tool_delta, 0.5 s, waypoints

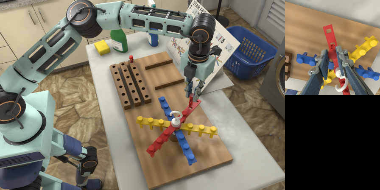R 138 645 541, 0 100 0, 74 0 -67, 19. Base. Camera 843, -6 76 65, 100 8 0

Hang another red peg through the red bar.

R501501534500500500481 B500500500
